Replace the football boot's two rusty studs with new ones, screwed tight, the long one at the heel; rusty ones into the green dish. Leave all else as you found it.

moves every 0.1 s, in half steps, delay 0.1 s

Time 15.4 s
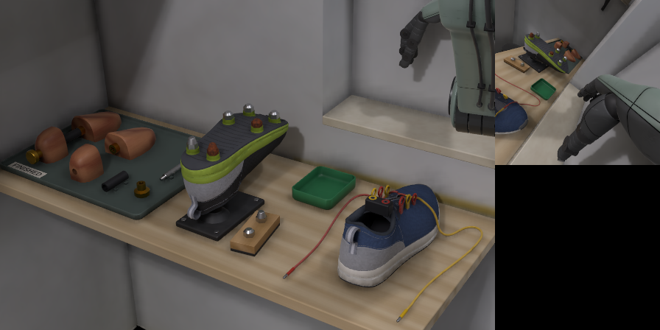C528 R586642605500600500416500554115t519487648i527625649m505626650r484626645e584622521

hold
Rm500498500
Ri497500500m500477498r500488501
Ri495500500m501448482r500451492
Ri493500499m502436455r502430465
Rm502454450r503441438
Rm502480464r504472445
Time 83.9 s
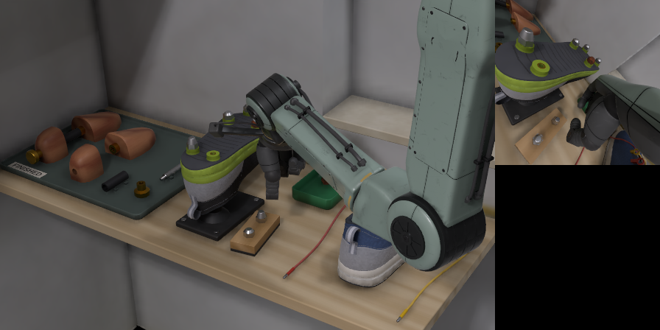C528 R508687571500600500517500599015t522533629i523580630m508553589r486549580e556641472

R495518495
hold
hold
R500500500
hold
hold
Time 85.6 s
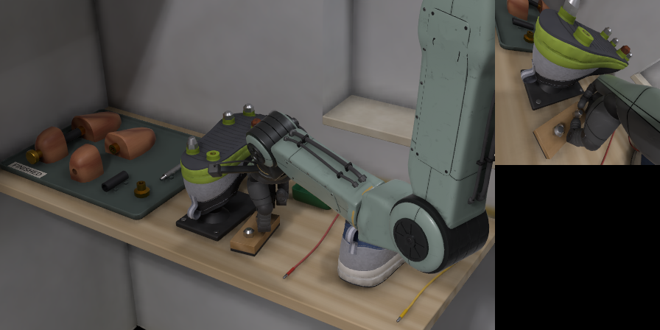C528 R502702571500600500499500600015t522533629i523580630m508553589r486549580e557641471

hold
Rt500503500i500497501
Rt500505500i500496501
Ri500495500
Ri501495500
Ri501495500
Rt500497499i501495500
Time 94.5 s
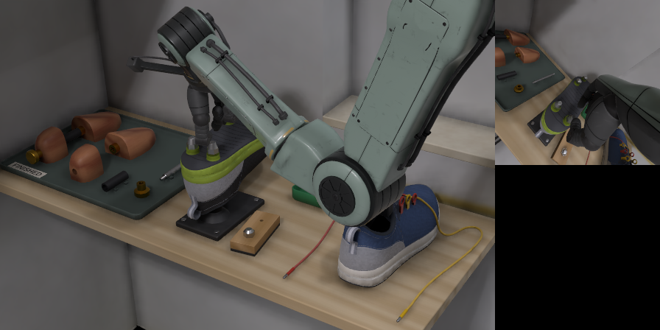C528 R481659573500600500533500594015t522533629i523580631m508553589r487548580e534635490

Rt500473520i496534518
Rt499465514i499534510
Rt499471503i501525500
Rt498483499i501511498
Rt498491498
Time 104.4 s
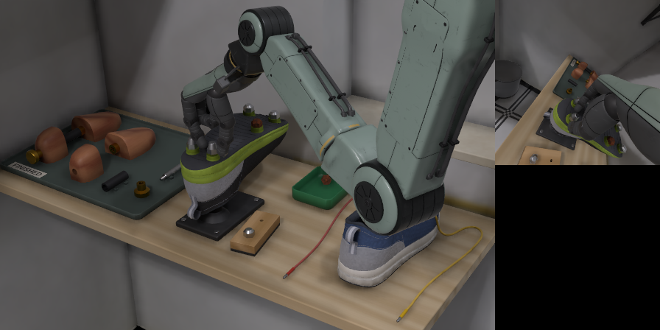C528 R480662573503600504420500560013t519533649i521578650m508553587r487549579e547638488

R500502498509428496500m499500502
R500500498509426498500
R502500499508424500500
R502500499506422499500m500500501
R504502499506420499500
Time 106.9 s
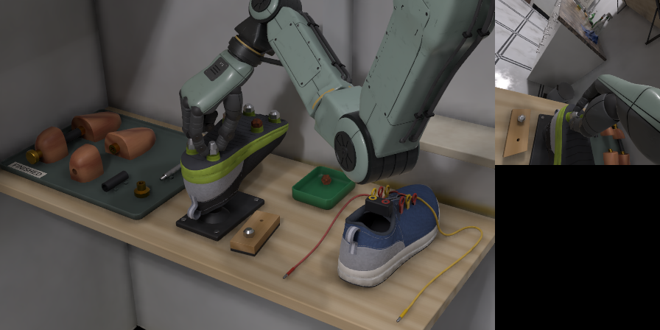C528 R481663573494599515408500461003t519541648i522572650m508553586r487548577e542631508

R498500500494582499500m500500496r500500497
R498500500494578501500r500500497
R498500501491576502500t503519494m500500496r500501497
R498500501491572502500t504519494r500501497
R498500501491570504500m500500496r500501497
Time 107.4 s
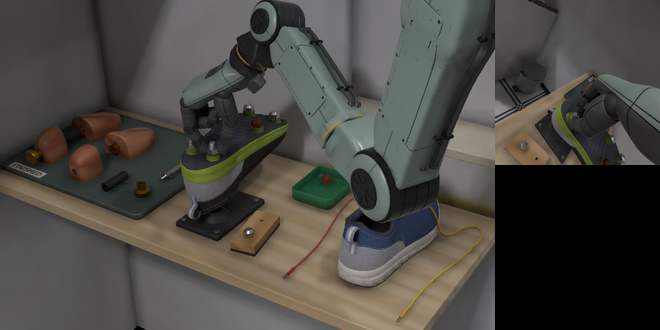C528 R481663573503600508406500535003t518541648i522572650m508553581r487549572e546637493

R500500502492570506500
R500500502492570506500m500501497r500501497
R500500500492570508500
R500500500494570509500
R500500500496570509500t505520494m500501499r500501499
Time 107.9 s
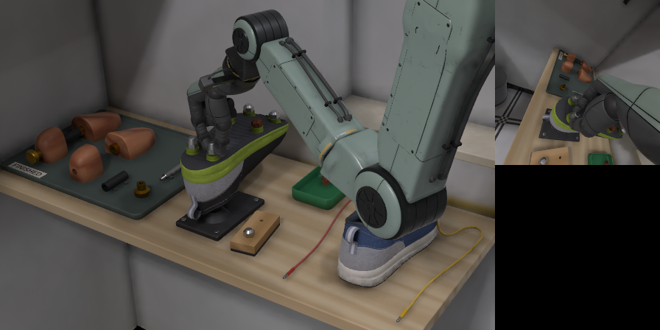C528 R481663573498600498448500585003t518540648i522572650m508554577r487550568e547639486

R500500500498570510500
R500500500498570510500
R498500500500568508500
R498500500500570508500
R498500500501572506500
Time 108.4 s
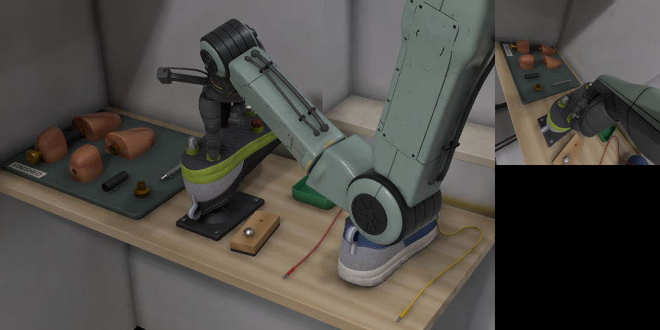C528 R481663573488599501511500599004t518540649i522572650m508555576r487551567e545639483

R496500499503574505500
R496500499503578505500t507520494
R496498501501572502500
R496498501500558500500
R495498503500540500500
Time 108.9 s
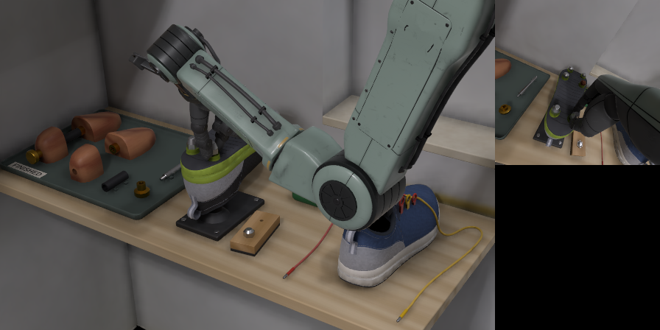C528 R481663572487598512571500570004t518540649i522572650m508555576r487551567e534636488

R497498503500520500500
hold
hold
Rt506516495i501487495
R497498503499494498500t502506498i500495498
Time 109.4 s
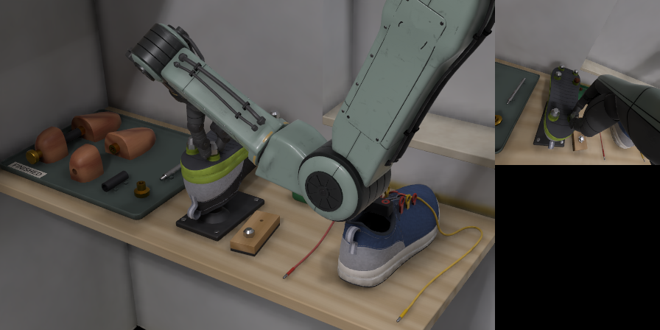C528 R481663572489598514580500560004t518540649i522572650m508555576r487551567e529634491

R499498506499480498500t500499500i501500500
R499498504500462500500i501500500
R501498504498442500500t501500500i501501500
R501498502497426497500t501500500i500501500
R501498502499424496500t500498500i499503500
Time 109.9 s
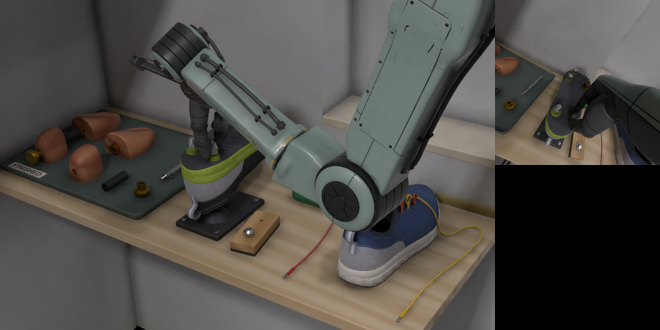C528 R481662573487599508554501584008t519538649i522574650m508555576r487551567e535636488

R501498502499426494500t500494500i499506500m500499503r500499503
R500500502498428491500t500495499i499505500m500496505r500499506
R500500502500430492500t500497499i499502500m500499505r500499507
R498502501500430492500t500500499i499500500m500500508r500499507
R498500500502430490500t500501500m500500507r500499506
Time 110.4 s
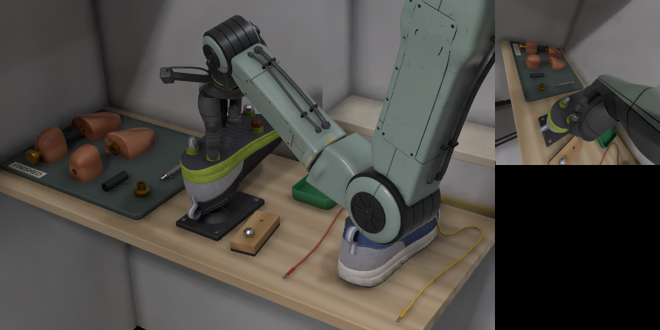C528 R481662573492600499489500599015t519532648i521579650m508552581r487550574e545639484

R498500500504430491500m500500506r500499505
R498502500504430491500r500499503
R498500500506430491500m500501502
R498500500508430492500m500500502
R499500498508430494500
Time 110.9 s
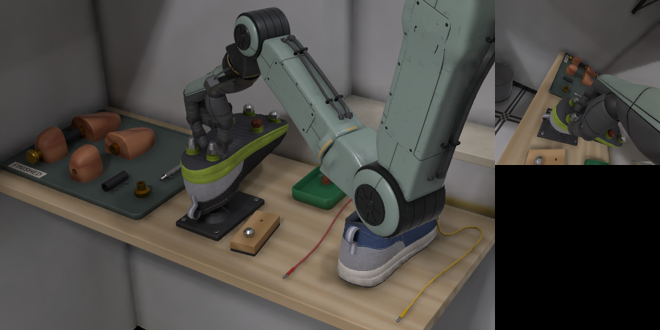C528 R481662573502600502429500571014t519533649i521579650m508552588r487548580e547639487

R501500496510430494500m500500501
R500500498509428496500
R500502498509426498500
R502502499509424498500
R502502499506422499500
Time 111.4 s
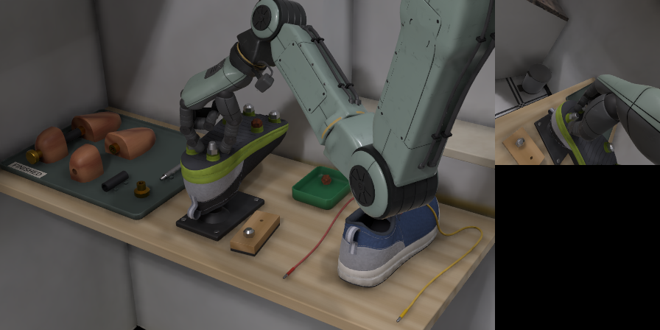C528 R480662573501599513400499509014t519533649i521579650m508552590r487548580e546637495

R502500500504420501500
R504502501504416501500
R504502501502422500500
R502502500500436500500
R500500500499456498500
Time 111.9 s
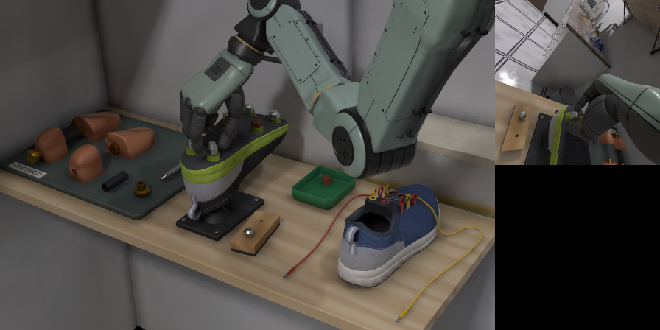C528 R481663573488598514420499439014t519533649i521579650m508552590r487548580e542630510

R500500500499478498500
hold
hold
R500500500500502500500t500501500i500499500
R500500500t500504500i500495500
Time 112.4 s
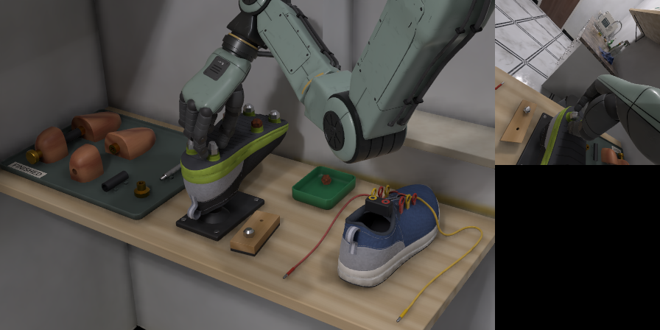C528 R481663573487598512430500428014t519533649i521579650m508552590r487548580e539626515

R500500500500502500500t500505500
Ri500494500
R500500500500502500500t500504500i501494500
R500500500500506500500t500504500i500499500
R500500500500522500500t500504500
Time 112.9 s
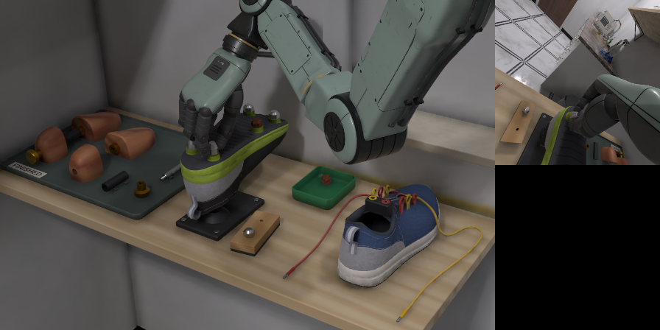C528 R481663573487598512429500430005t519539649i521573651m508552590r487548580e539627515

R500500498500542500500t500503499i501493498m500500499
R499500498498564500500t501509497i502485496m500500497r500500497
R499500498497580497500t503516495i504478493m500499496r500500496
R498500500496584499500t503518494m500500496
R498500500496582499500i503479493m500500496r500500496
